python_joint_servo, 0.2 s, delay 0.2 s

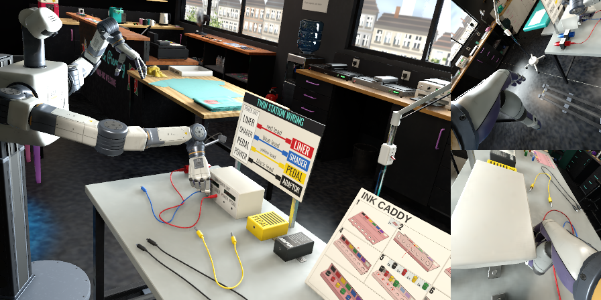R joints 79 4 -85 48 45 -94 129, 723 -106 21, 23 12 -97, 17 -98 -8, 0, tips 6 39 104, 19 55 108, 7 45 63, -10 43 56, -22 42 51. L joints 97 98 -40 135 107 -101 41, 295 356 324, 0 0 -100, -100 0 0, 96, tips 15 12 123, 21 -106 124, 4 -106 125, -13 -107 122, -28 -104 102. Torso joints 682. Base. Camera 805 -1512 726, -2 94 -35, 99 6 11
right.servo_j([1.380, 0.072, -1.486, 0.830, 0.788, -1.647, 2.243])
right.gripper.move(0.000)
right.move_thumb(0.006, 0.039, 0.104)
right.move_index(0.019, 0.055, 0.108)
right.move_middle(0.007, 0.045, 0.063)
right.move_ring(-0.010, 0.043, 0.056)
right.move_little(-0.022, 0.042, 0.051)
left.servo_j([1.685, 1.706, -0.700, 2.355, 1.866, -1.761, 0.708])
left.gripper.move(0.096)
left.move_thumb(0.015, 0.012, 0.123)
left.move_index(0.021, -0.106, 0.124)
left.move_middle(0.004, -0.106, 0.125)
left.move_ring(-0.013, -0.107, 0.122)
left.move_little(-0.028, -0.104, 0.102)
torso.move(0.682)
base.move(0.000, 0.000, 0.000)

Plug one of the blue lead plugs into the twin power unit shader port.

right.servo_j([1.390, 0.149, -1.516, 0.966, 0.801, -1.597, 2.150])
right.move_thumb(0.013, 0.046, 0.101)
right.move_index(0.021, 0.046, 0.103)
right.move_ring(-0.010, 0.044, 0.055)
left.servo_j([1.682, 1.712, -0.705, 2.354, 1.863, -1.755, 0.702])
base.move(0.000, 0.000, 0.001)
